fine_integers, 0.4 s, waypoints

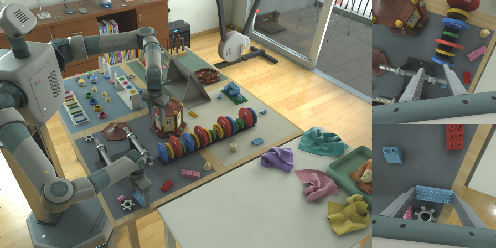R 584 -179 800, 0 0 -100, 82 -57 0, 95. L 588 134 1018, 0 0 -100, 93 -38 0, 48. Base. Camera 995 -1037 2024, -17 75 -64, 98 21 0
58399,-17944,80015,27835,14545,-60,9459,58768,13436,101772,26047,17527,28,4841,0,0,0

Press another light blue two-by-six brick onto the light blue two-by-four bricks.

58390,-17989,82404,27901,14510,48,8461,58792,13435,101753,26054,17495,68,4841,-16,-5,6
